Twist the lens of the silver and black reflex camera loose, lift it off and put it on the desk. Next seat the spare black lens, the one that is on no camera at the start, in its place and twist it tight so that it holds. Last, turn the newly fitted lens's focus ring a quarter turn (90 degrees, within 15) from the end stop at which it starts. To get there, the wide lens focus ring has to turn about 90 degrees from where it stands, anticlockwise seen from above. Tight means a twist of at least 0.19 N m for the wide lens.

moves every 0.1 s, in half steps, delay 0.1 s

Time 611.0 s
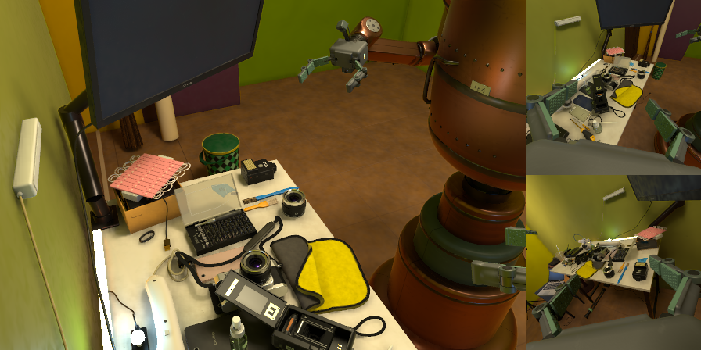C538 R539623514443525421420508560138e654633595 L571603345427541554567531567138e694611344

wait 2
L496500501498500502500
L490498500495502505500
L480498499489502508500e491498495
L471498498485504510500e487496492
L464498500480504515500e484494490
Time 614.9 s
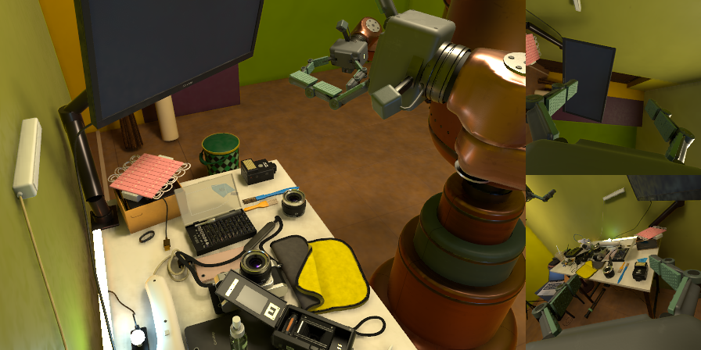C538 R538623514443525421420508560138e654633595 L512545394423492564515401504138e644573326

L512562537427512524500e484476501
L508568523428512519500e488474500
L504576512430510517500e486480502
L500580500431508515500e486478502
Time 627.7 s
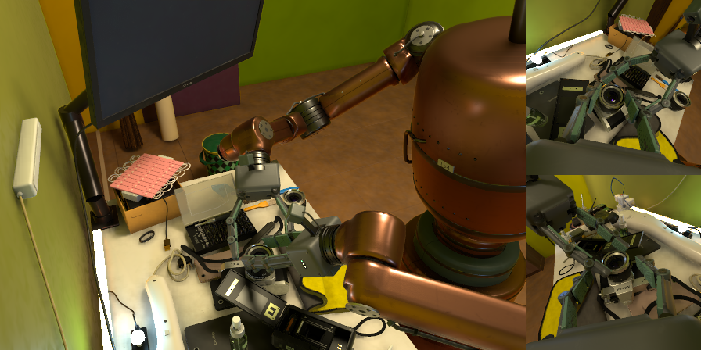C538 R497658397506547412400502494096e532657527 L497653391437560548561500579054e619627327

R504504487 L502518502
R508512476500498500500 L502530502
R509516468 L502540500500498500500
R508522464500496500500 L502542500
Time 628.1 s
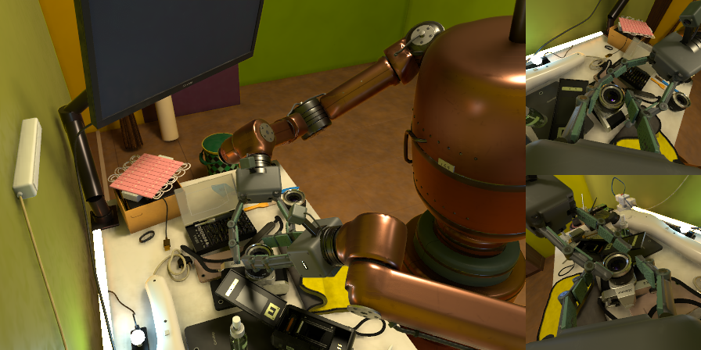C538 R498659394507547412400501493096e532657525 L497653391435559549561501580054e619628327

R507520468 L502542500497494494500
R502518477 L502542500497492492500
R500514490 L502542500497492492500
R498512498 L502542500497494492500
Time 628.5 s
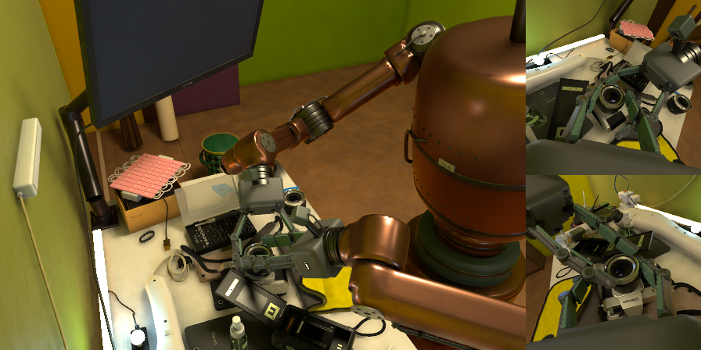C538 R499662389508547412400501492096e533657520 L497653391433557548559501581054e620629327

R498510500
hold
hold
R498502498
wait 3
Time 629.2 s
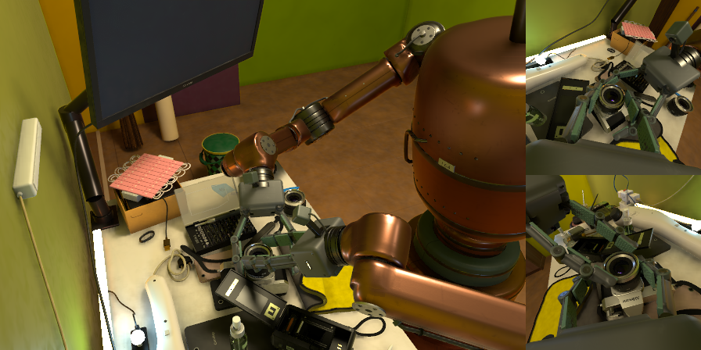C538 R499664389508547412400501492096e534658520 L497653391432557546557501582054e621628327

hold
R495502497
R493504497
hold
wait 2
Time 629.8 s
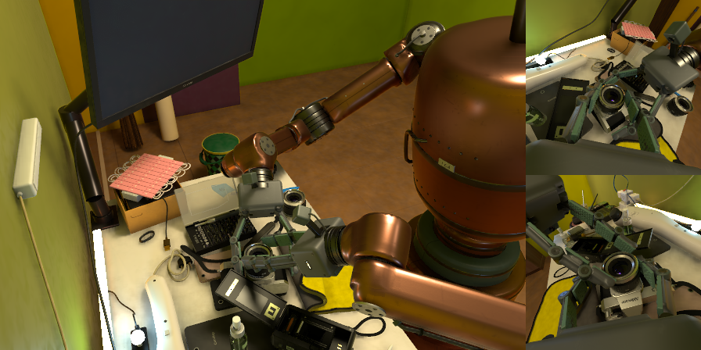C538 R499664389508547412400501492096e534658520 L497653391432557546557501582054e621628327

R498502500501500496500
R498502500501502494500
hold
hold
hold
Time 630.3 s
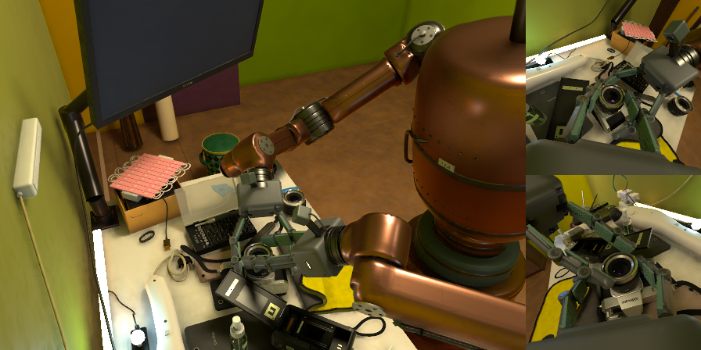C538 R499664389508547412400503492096e534658520 L497653391432557546557501582054e621628327

R498504500501502496500
R498504500501504492500
hold
hold
hold
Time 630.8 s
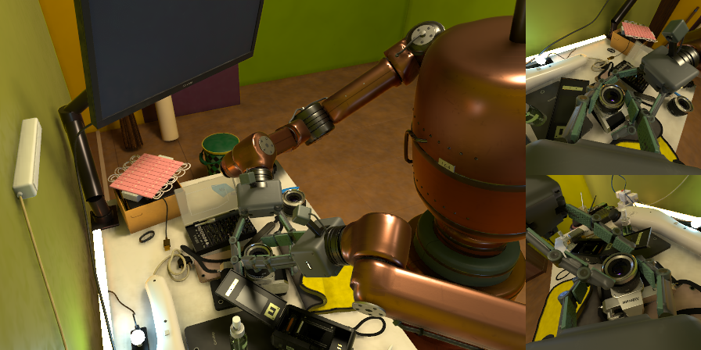C538 R499663389508546412400506494096e534658520 L497653391432557546557501582054e621628327

R500508500
hold
R498510500
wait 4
R498510500
hold
hold
hold
R498510500503502495500 L504542497496498490500
L504542497496494490500
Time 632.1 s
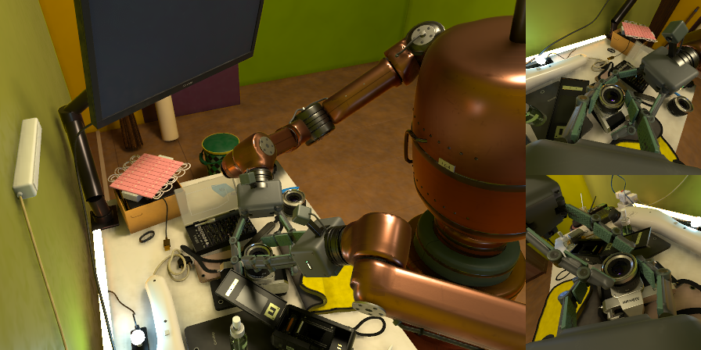C538 R499664389508546411400506494096e534658520 L497653391432557546557501582054e621628327

hold
hold
hold
R498510500503502495500 L502542498496496490500
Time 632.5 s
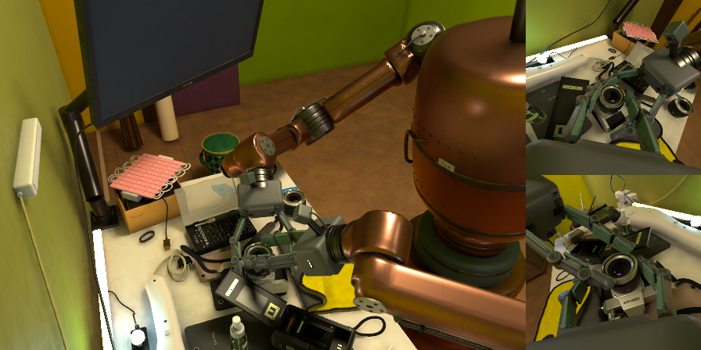C538 R499664389508546412400506494096e534658520 L497653391431557545555501583054e621628327

R498510500503502493500
L502542498496494490500
hold
L503542495
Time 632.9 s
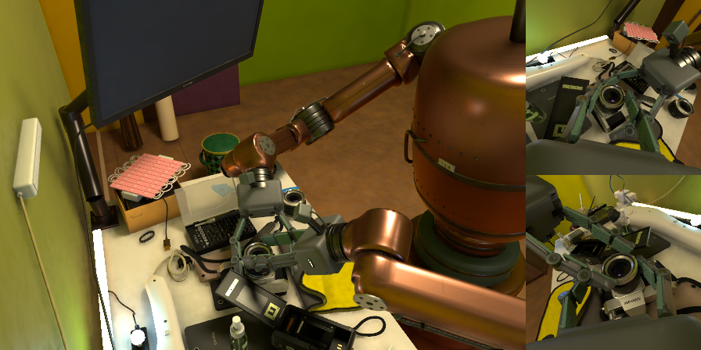C538 R499663389508546412400508495096e534658520 L497653392430557544554501584054e621627327

hold
hold
R498512500501502496500
R498512500503502493500 L503542495496496490500
hold
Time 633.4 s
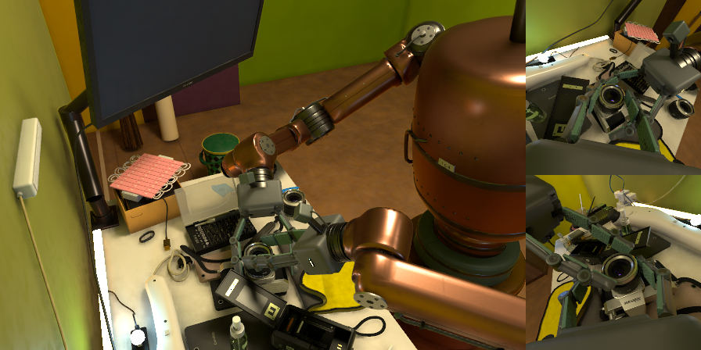C538 R499663389508546411400508495096e534658520 L497653392430557543553501585054e621627326

hold
hold
L503542495496494490500
L503542495497490492500
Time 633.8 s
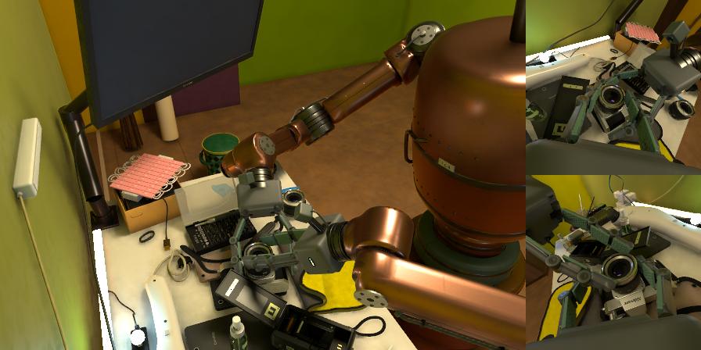C538 R499663389508546412400509496096e534658520 L497653392430557543552501585054e621627326

L503542495497490492500
hold
L501542496496496490500
hold
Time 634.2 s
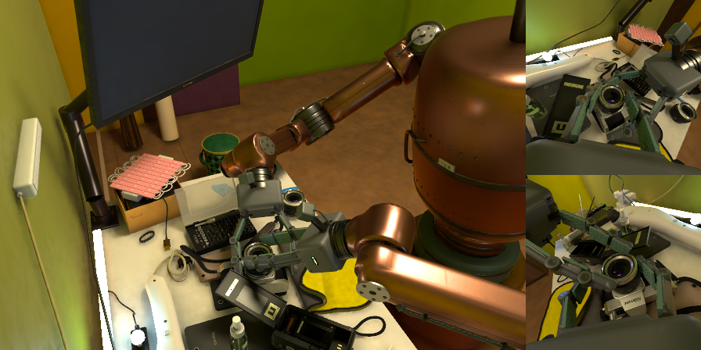C538 R499663389508546412400509496096e534658520 L497653392428556540549501587054e621626326

hold
hold
R498510500501496506500 L503542495496494490500
R498508500500492514500 L503542495496490490500
R498508500500492514500 L504542497496480490500
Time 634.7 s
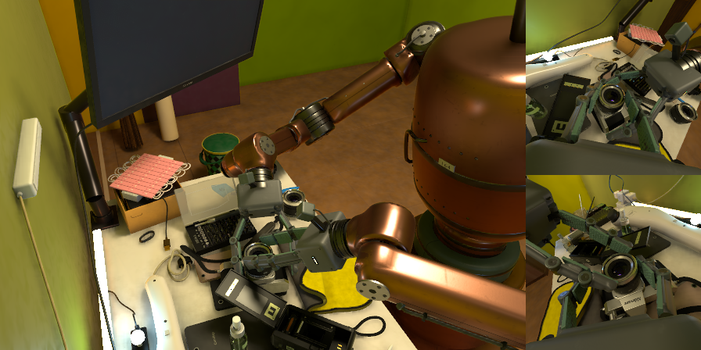C538 R499663389508546412400509496096e534658520 L497653392428557539548501587054e621625326

L504542497496472490500
L504540499498464488500
L504540499498458488500
L504538499498456488500
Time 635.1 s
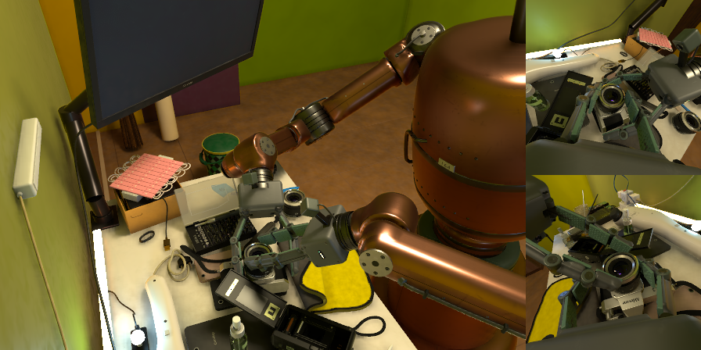C538 R499664389508546412400501492096e534658520 L497653392423557529535501594054e620623326

L504538499500454490500
L504536497500454490500
L502536498501454492500
L502534498501456492500e441528534
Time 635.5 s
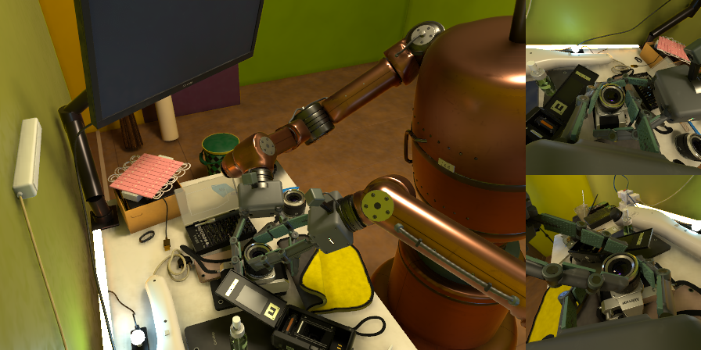C538 R499664389508546412400501492096e534658520 L497653393418557507510501600054e614625328

R498504500498500498500 L502534498503456491500e437526538
L500532498503456491500
R498504500496500499500 L500532500503454491500
L500530500503454491500
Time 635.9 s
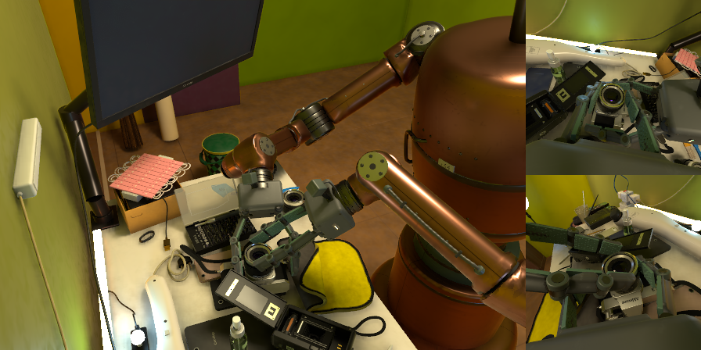C538 R499664389508545411400502492096e534659520 L497653393419557486484500599054e604629334

L500530500503456491500
R498504500498500498500 L500528500503458493500e437504549
R498502498 L500524500503464493500e441484540
R498496498 L502510498503474493500e455460523
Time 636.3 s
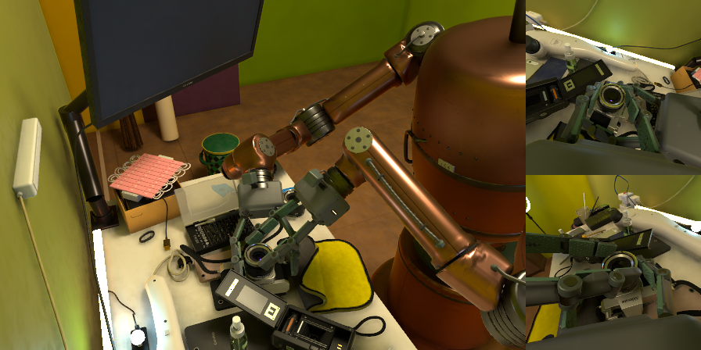C538 R499664389508544411400501492096e535659520 L497653393426558466458500591054e591631343

R498490498 L502496498503484493500e471450509
L504482497e484448499
R500490500 L502474498e489452498
L500474500
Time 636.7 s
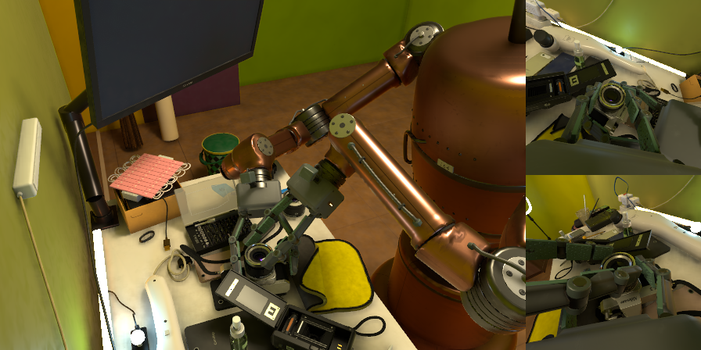C538 R499663389509544410400502492096e534659520 L497653393432560458447501585054e585624346

L500488500
L502496500
R502502500
hold
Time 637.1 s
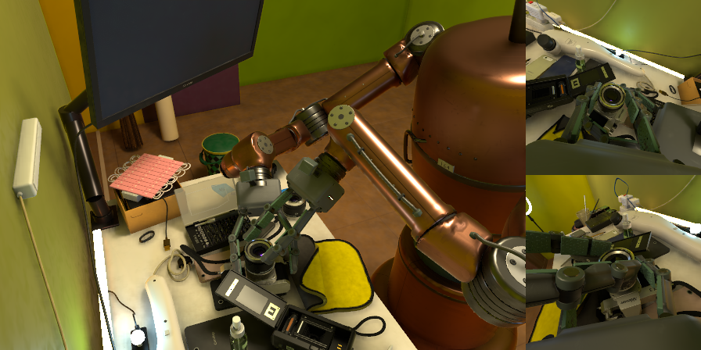C538 R498662389509544410400502492096e534659520 L497649393433560458447500585054e584620345

hold
hold
R502500502 L500502500
R504500501
hold
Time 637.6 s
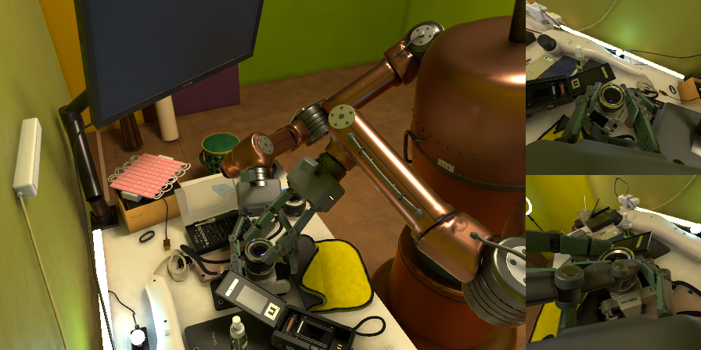C538 R499662389509543410400502492096e534659520 L497649393432560458447501585054e584620345

L500500502
L500500502
hold
L500500500
R499498504 L500494500
R496492511 L500482500e497480496
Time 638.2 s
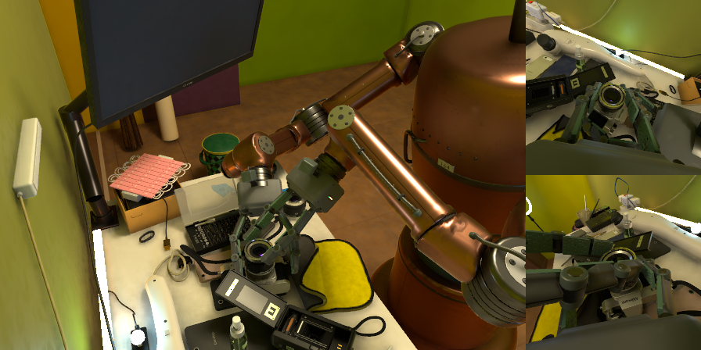C538 R499662389509544410400502492096e534659521 L497650393432560458447501585054e584620345

R493486519 L502460500e495452495
R492480526 L504434501500502500500e494416491
R488478528 L518422501500508500500e513408478
R482480527502502502500 L544428497500520500500e546424456
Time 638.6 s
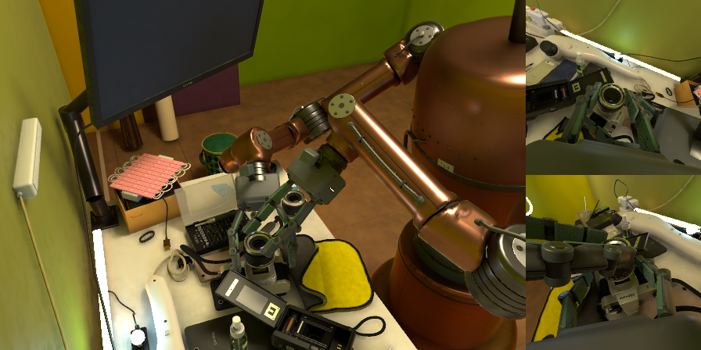C538 R498660392508544410400502492096e534658523 L497642393432560458448500585054e583613345

R475486520502506502460 L568450493500532500500
R470494513504510501460 L584474491500540500500
R467500509504512501460 L586490494500544500500
R463502508506512501460 L585500499500544500500
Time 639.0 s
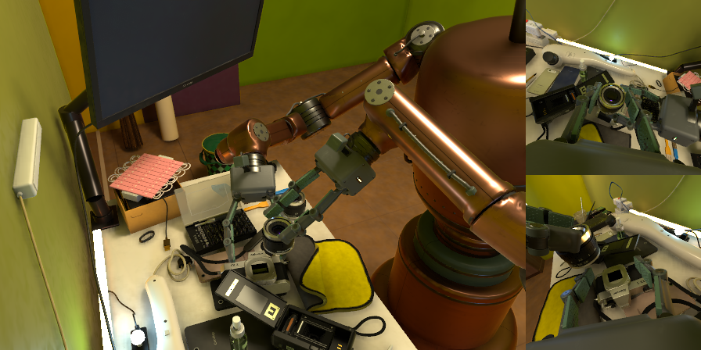C538 R494658395506545411400502494089e532656525 L507634392426560469461500592054e594602335

R462502506506514501460 L578504508500544500500
R462502506506514501460e493490497 L568508520500544500500
R462502506504514501460e493492497 L554512536500544500500
R462502506504512501460 L541514552500544500500
